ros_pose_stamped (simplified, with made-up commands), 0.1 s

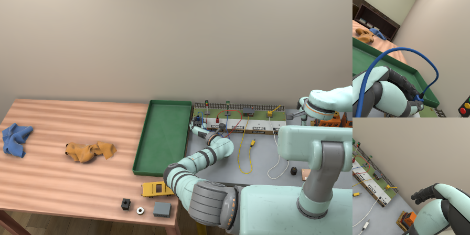R 402 -41 327, 0 0 -100, 100 0 0, 81, tips 13 -10 103, 18 89 104, 3 90 105. L 610 332 58, 98 11 -17, 11 -99 -2, 7, tips 13 -30 104, 17 -49 106, 4 -50 105. Camera -347 192 1236, 62 16 -77, 11 -99 -11
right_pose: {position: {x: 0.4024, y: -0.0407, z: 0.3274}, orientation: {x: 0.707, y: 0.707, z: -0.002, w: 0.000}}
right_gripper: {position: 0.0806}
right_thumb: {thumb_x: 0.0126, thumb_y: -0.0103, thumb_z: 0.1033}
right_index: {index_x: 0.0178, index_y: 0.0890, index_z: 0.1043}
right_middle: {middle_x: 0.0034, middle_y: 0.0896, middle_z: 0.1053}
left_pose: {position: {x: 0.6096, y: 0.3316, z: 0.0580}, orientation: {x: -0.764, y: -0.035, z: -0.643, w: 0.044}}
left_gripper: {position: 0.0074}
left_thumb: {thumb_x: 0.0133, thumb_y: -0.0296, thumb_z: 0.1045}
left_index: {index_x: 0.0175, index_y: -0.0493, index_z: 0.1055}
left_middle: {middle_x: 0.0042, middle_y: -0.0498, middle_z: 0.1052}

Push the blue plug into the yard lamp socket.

right_pose: {position: {x: 0.4028, y: -0.0405, z: 0.3272}, orientation: {x: 0.707, y: 0.707, z: -0.002, w: 0.001}}
left_pose: {position: {x: 0.6099, y: 0.3316, z: 0.0566}, orientation: {x: -0.765, y: -0.035, z: -0.642, w: 0.043}}
left_gripper: {position: 0.0000}
left_thumb: {thumb_x: 0.0143, thumb_y: -0.0456, thumb_z: 0.0994}
left_index: {index_x: 0.0165, index_y: -0.0393, index_z: 0.1025}
left_middle: {middle_x: 0.0042, middle_y: -0.0448, middle_z: 0.1032}
